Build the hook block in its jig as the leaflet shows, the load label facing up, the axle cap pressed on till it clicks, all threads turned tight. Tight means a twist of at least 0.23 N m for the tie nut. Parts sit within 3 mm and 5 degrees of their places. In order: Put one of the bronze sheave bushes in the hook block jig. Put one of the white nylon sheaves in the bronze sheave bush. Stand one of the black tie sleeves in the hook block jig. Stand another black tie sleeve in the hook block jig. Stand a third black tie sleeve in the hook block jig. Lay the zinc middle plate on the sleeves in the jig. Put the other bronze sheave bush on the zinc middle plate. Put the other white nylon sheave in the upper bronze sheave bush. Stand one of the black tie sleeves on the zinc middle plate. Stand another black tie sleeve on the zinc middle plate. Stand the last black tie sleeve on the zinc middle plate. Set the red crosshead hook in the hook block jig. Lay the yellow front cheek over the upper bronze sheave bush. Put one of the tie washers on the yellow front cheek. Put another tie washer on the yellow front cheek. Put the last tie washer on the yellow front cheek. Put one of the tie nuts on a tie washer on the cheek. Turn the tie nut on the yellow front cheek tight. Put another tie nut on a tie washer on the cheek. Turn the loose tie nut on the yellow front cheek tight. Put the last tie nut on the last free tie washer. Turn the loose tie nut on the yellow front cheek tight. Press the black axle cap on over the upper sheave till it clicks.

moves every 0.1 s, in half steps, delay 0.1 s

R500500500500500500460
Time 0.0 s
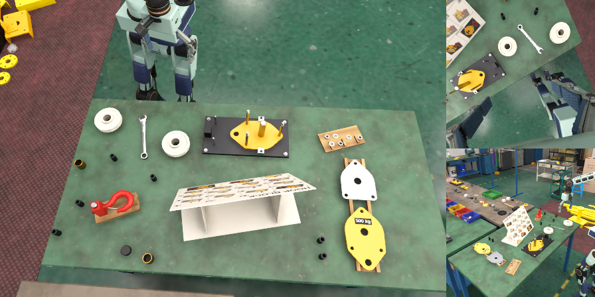C564 R454690429500600500406500534138e421597507

R488506490500500500460
R468516474498498500460
R446526457496498501460
R432530444493496503460
R425534439493494503460
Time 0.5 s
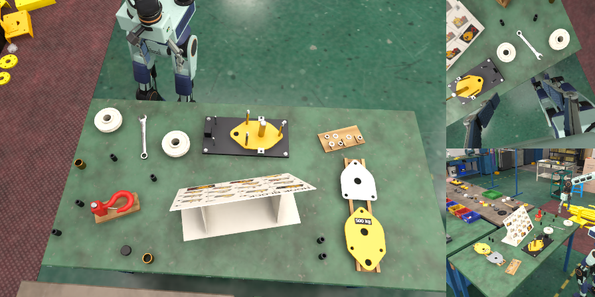C564 R445694422500600498406500533101e421597505

R423536438491494503463
R425536439489494502500
R425534439489494502500
R425534437489494502500
R423536436487494504500
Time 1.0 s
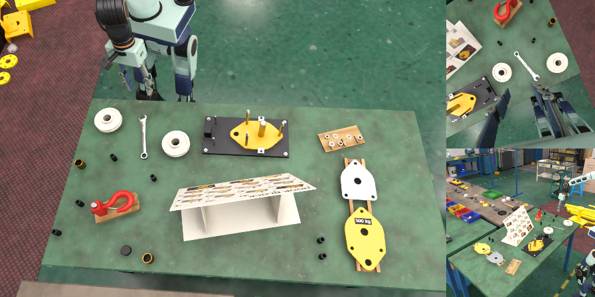C564 R422704403498599490404501527057e418601492

R423536436487494504500
R425534439488492502500
R423534436488492502500
R425534437487492504500
R425534437487492504500
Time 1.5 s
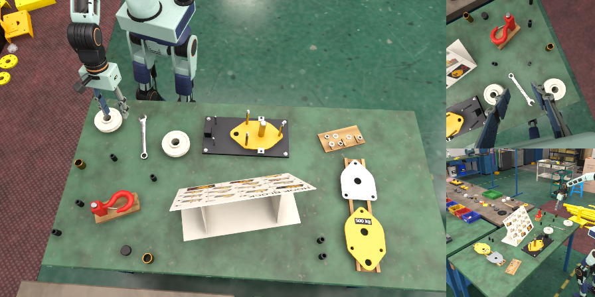C564 R401714386496598479402501520057e413606479

R425536437488494502500
R425536437488494502500
R427534439488494502500
R425534437488494500500
R425534437488494500500
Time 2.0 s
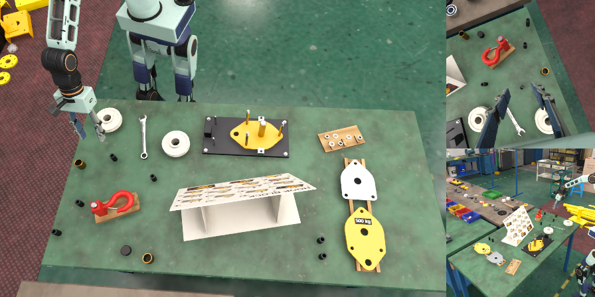C564 R380724370497595469401501514057e402616467

R425534437490494500500
R429534437492496501500
R438530447492498501500
R454522460494498501500
R474510475496498501500
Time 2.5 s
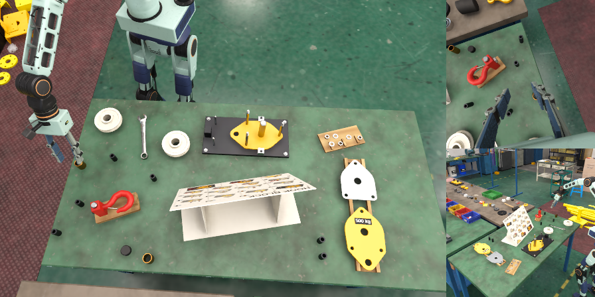C564 R362732356497593464401501510057e391628458

hold
R500500498
hold
hold
B503502503
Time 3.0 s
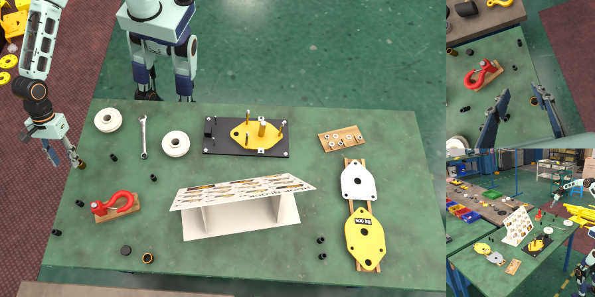C564 R360733354497593463400501509057e389631456

B510508511
B521515521
B530522530
B537528538
B542533543
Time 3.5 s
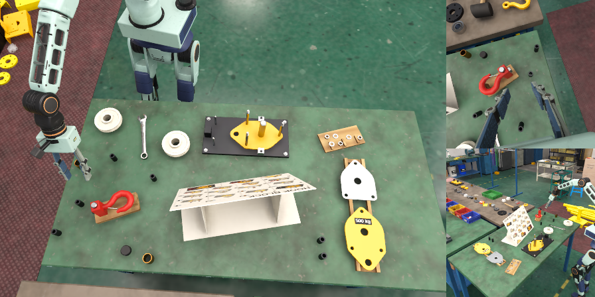C564 R380733335501593462400501501057e400631439

B545535546
B543534544
B540531542
B536527537
B530522531
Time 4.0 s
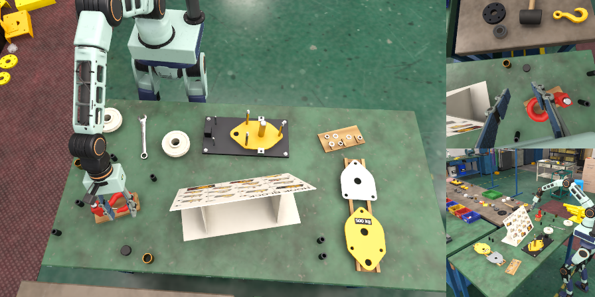C564 R419733307506593463401501486057e420631415

B520516521
B510508511
hold
hold
hold
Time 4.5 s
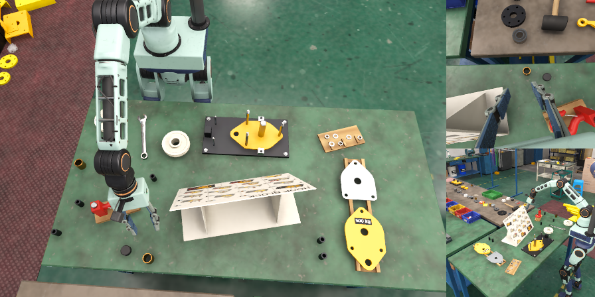C564 R434733298508593463402500480057e432631404

hold
hold
hold
R496512480
R494524459500502500500
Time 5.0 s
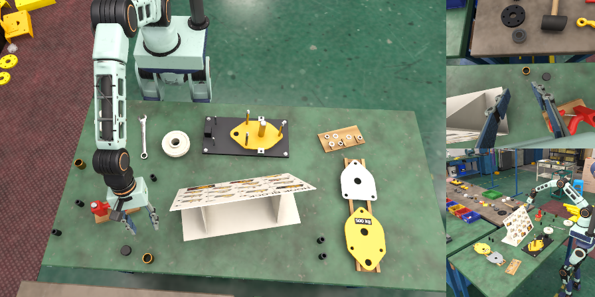C564 R433734297508593463402501480057e432633403

R490540439
R489548432500504500500
R489558437
R491562446497504501500
R494554468
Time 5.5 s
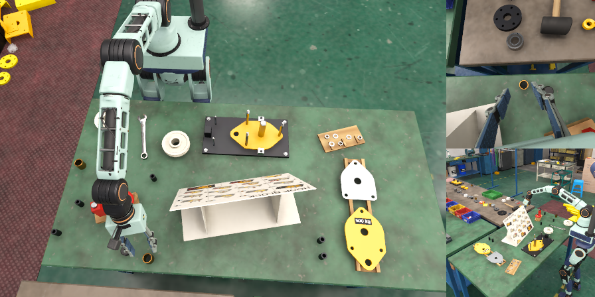C564 R431747281507593464401501483057e431657391

R499540488
R499520497
R500508500498500499500
R500500500
hold
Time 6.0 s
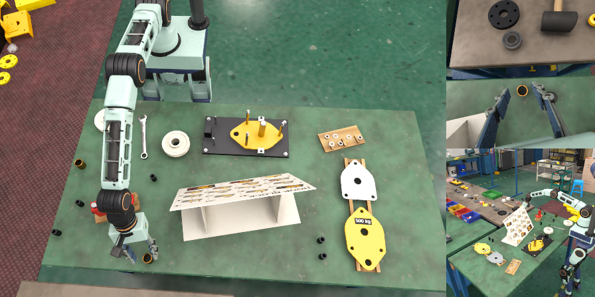C564 R430753280507593463401501484057e431662389

hold
hold
R499516502
R499532502
R499544502
R500544500
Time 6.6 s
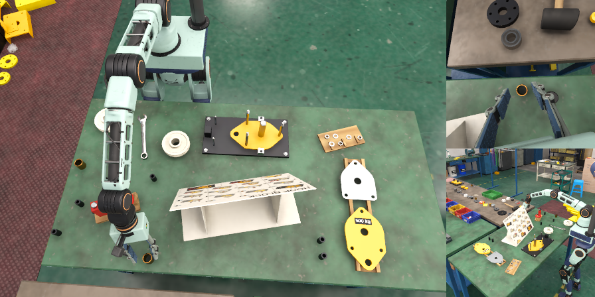C564 R430756280507593463401501484057e431663389

R500538500
R500526500
R500514500
hold
R500500500
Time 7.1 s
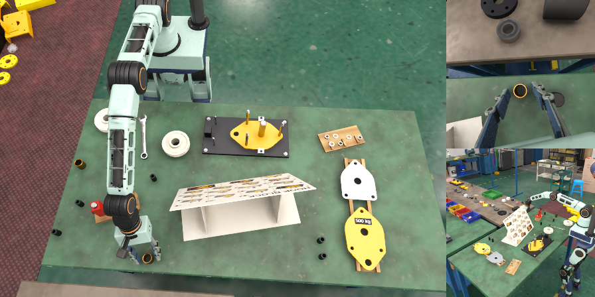C564 R430765280507593463401501484057e431668388

R500500500500500500469
hold
hold
hold
hold
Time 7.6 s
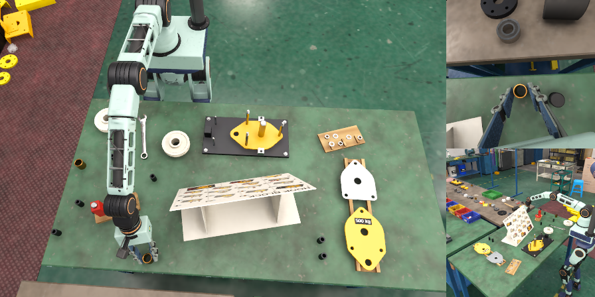C564 R430765280507593463401501484032e431669388

hold
R500498500
R500484500
R500468500
R500462500
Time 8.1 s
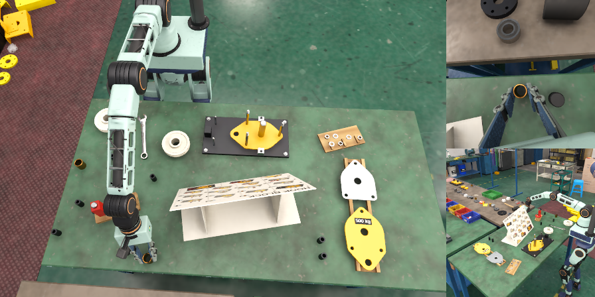C564 R430764280507593463401501484031e431668388

R499470502
R500482500
hold
hold
hold
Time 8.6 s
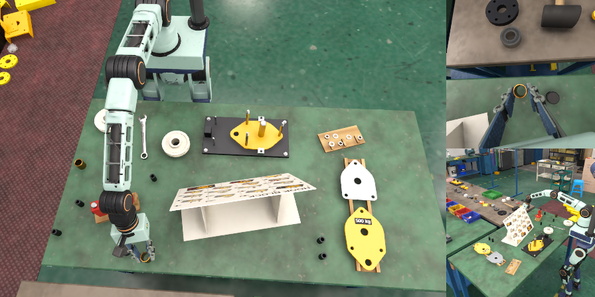C564 R430758280507593463401501484031e431664389

R498478517
R497458537
R495452569
R492468597503498499500
R490478611
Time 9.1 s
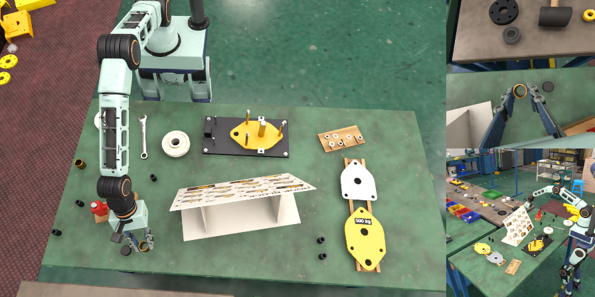C564 R429750293507592462401500483031e429642397

R492482610503498499500
R502484608504496502500
R511482608
R529480604503498499500
R543480599503498499500
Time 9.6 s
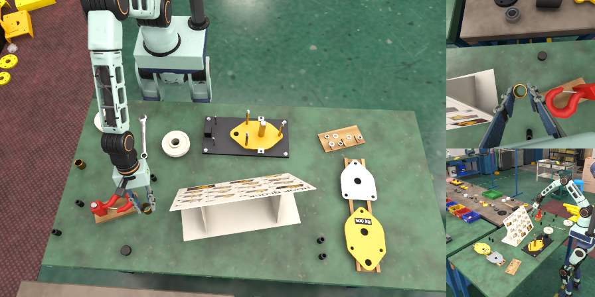C564 R430745320507592462402500482031e428624411

R555480592
R567478586503496499500
R575478579
R577480574502496501500
R580480569
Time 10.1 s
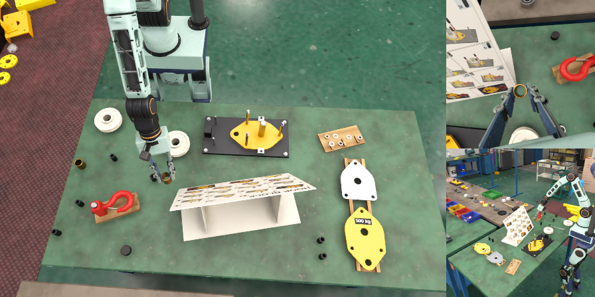C564 R450739346509592463402500479031e438608430

R585478567502498501500
R585480562503496499500
R590480562
R592480559
R592480557500498500500
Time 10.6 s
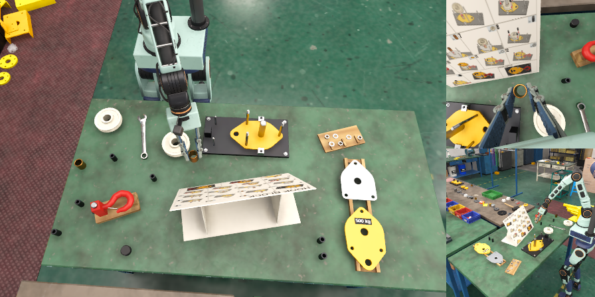C564 R474733362509593464403501477031e452602444

R593480555500496500500
R591480554
R591480554500496500500
R593478555
R594478553
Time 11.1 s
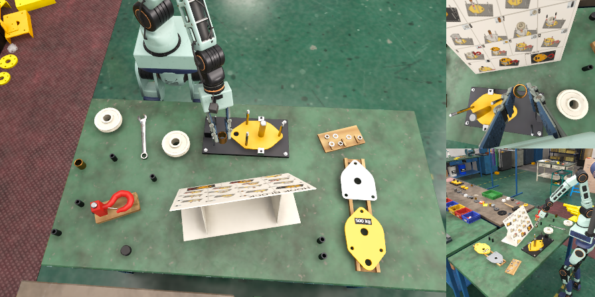C564 R497728376510593463403500474031e459601455

R592480552503498499500
R591484554
R593488555500498500500
R592502552
R583518548501498498500
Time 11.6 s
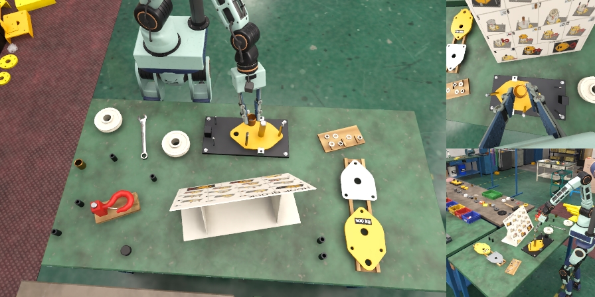C564 R526724392510593464404500473031e470602463

R552536530501498498500
R519542512
R504530502
hold
hold
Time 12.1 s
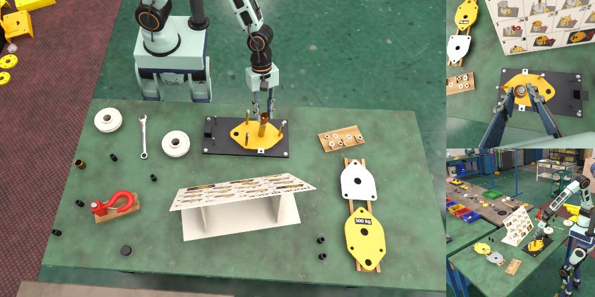C564 R533732396511593464404500472031e478606463

hold
R500512500
R501524498
R501528498
R498524499
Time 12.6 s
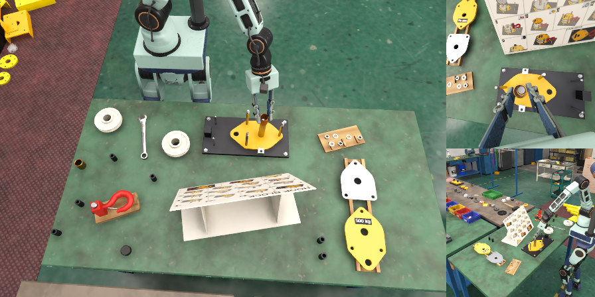C564 R533736395511593464404500472031e480607462

R497534501
R497548501
R500556500
R498556499
R498556499
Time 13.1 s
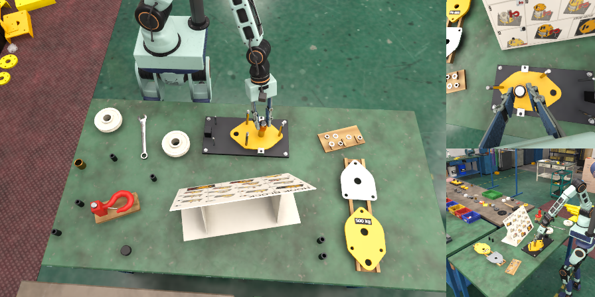C564 R533747395511593464404500472031e487612461

R497554501
R497544501
R497532501
R498516499
R498506499
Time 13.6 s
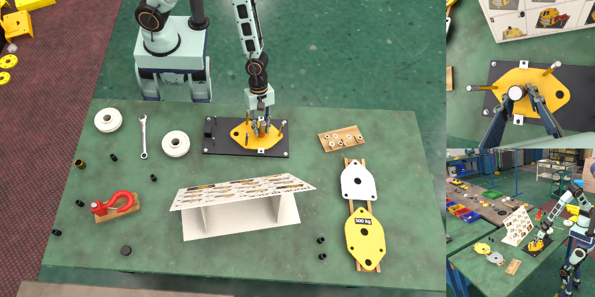C564 R533759395511593464404501472031e496619459

hold
hold
R498504499499500502510
hold
R500502500
hold
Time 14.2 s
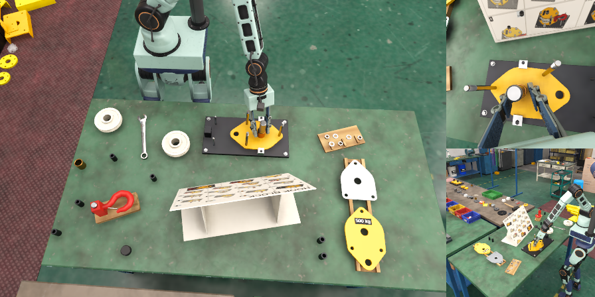C564 R533759395511593464404500472041e497620459

R500482500
R500456500
R500428500
R500406500
R487404494
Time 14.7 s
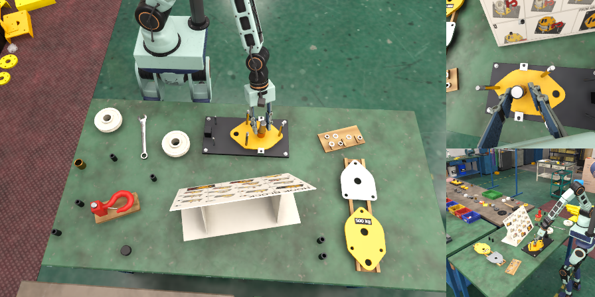C564 R533748395511593464404500472041e487612462

R467418481502500501500
R443444467504500502500
R421474457504502502500
R409496453505502503540
R406504451505502503540
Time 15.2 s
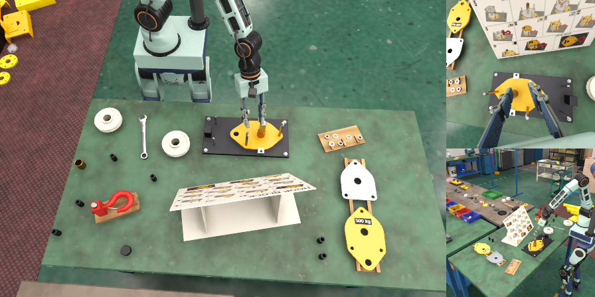C564 R518732388510593466404500472041e470603458

R408508452506502501540
R408508452506502501540
R403510452505502503540
R405510453505502503540
R405510458505502503539
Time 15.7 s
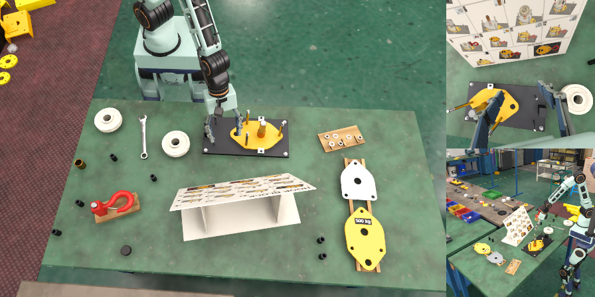C564 R492734375508595471403500474100e458602447

R401510460507504504500
R401510466507504504500
R400510473506502501500
R398510485506502501500
R394510492507504504500
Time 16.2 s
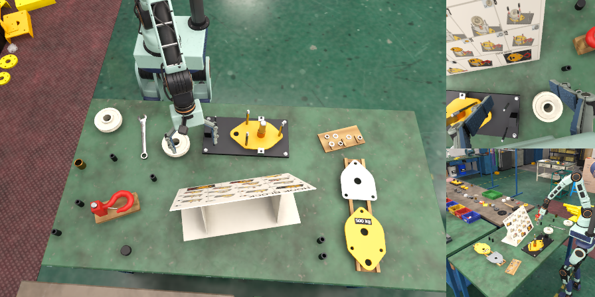C564 R465737366506597477403501476132e446603440

R396510502507504504500
R396512511507502504500
R398512521507502504500
R402510532508504502500
R404510540508504502500
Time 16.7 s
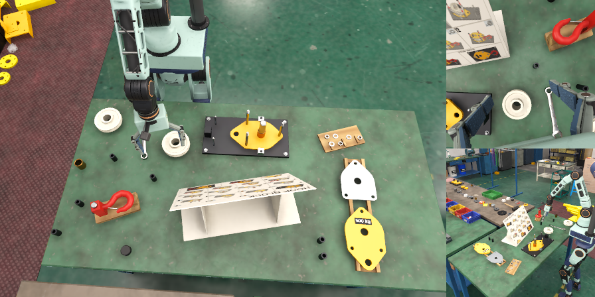C564 R439740369504599483402500478132e437604438

R405510549507502504500
R411510554507502504500
R414510560507504504500e479496512
R417510564508504502500e479496512
R421510566508502502500
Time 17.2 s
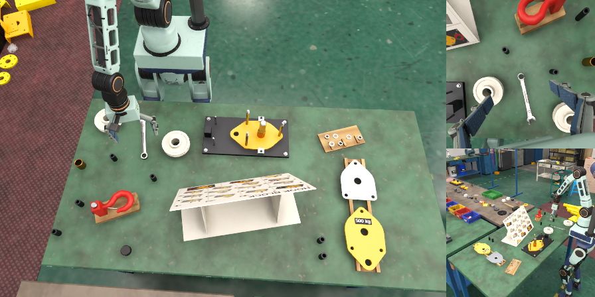C564 R413742383502599490402500481132e428603441

R417510568507502504500
R417510568507502504500
R421512566506502501500
R421516566506502501500
R423524565505502503500
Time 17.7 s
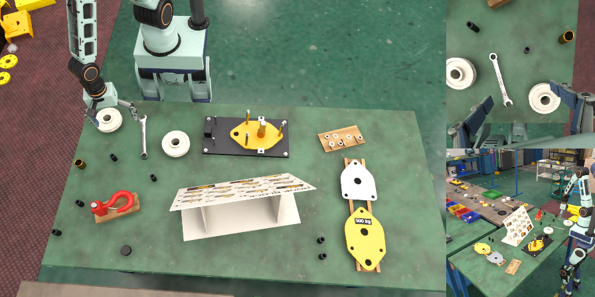C564 R391745401502600496402501482132e420602444

R428538560505502503500
R447548543
R474552521
R493538505
R500516500
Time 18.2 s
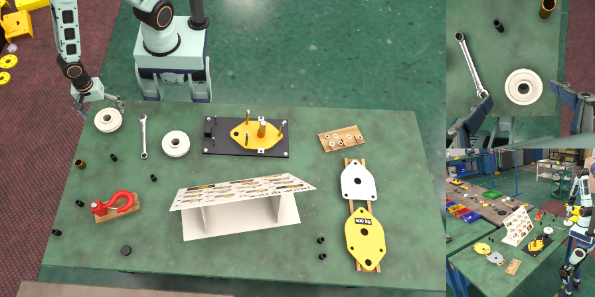C564 R375757415501600499401501484132e405609440

R500502500502500501500
R502500501502500501500
hold
hold
R495514506
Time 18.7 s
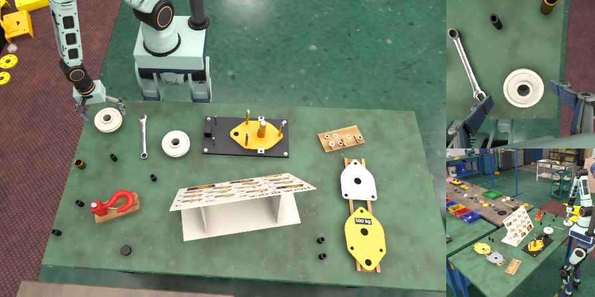C564 R376758415500600500401500484132e406609439

R490528511
R491540509
R496542504499500502500
R499536502
R500526500
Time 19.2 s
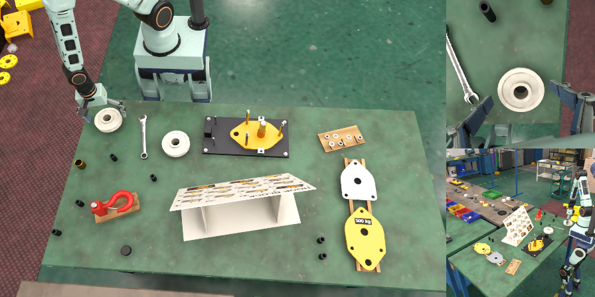C564 R374767417500600500401500484132e398615434

R500514500
hold
hold
R500500500500500500470
hold
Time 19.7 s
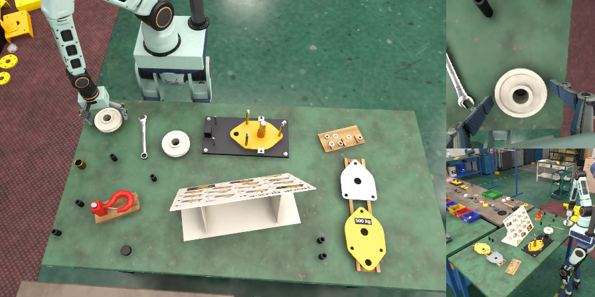C564 R374770417500600500401500484132e397616434

hold
hold
hold
hold
R500496500
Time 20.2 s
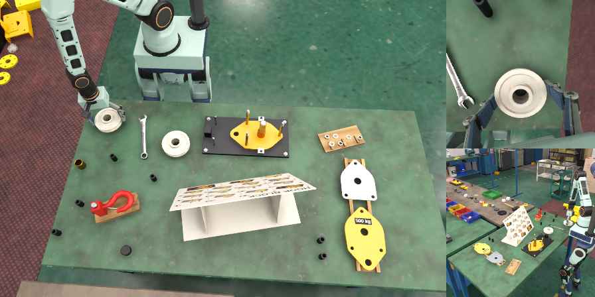C564 R374770417500600500401500484109e397616434

R500484500
R500470500
R500464500
R500468500
R500482500
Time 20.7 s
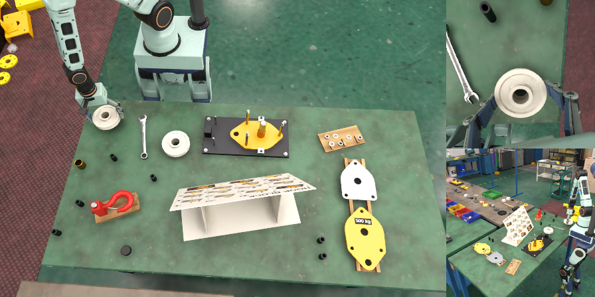C564 R374764417500600499401500483109e401613436

hold
hold
hold
hold
R518494478
R540488455
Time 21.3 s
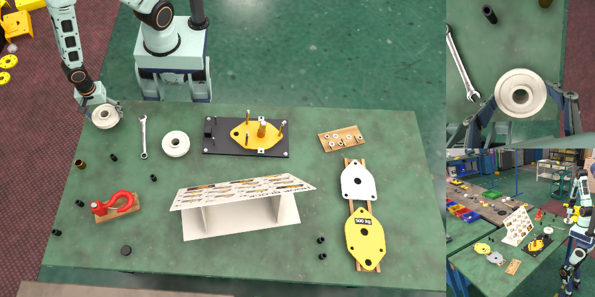C564 R375762415500600499401500484109e403611437

R560484438
R572480431500498500500
R578478432
R585478433498498499500
R587478441498496499500
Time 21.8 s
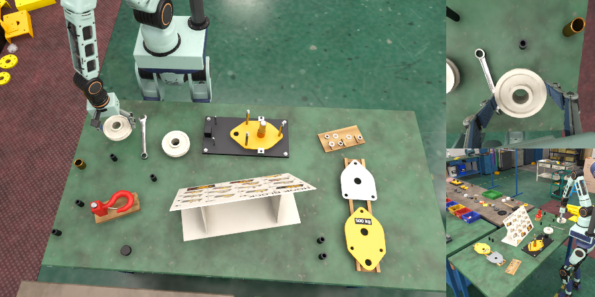C564 R395757396499600500402499483109e420609431

R590476449
R594476455
R597476461501498498500
R598476468501496498500
R603474473
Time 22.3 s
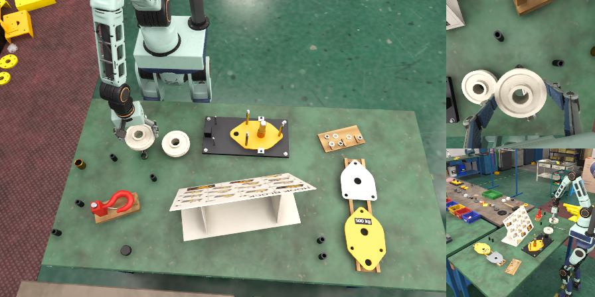C564 R419751385500600500402500480109e433607431

R603476482498496499500e552494517
R604476489
R606474494501498498500
R605474500501496498500
R605476505
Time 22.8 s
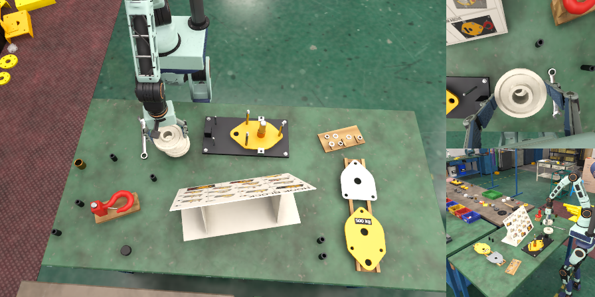C564 R448744381500600500402500478109e447605436

R605476509
R605476514500498500500
R604476516500496500500
R603476517501496498500
R605476518501496498500
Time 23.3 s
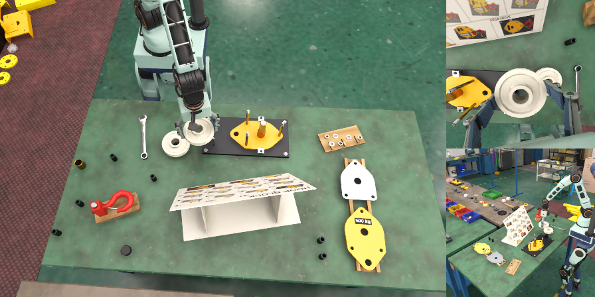C564 R477737384499600499403499475109e456604442

R607476519
R607476519
R604476520499498497500
R604476520499496497500
R604480520
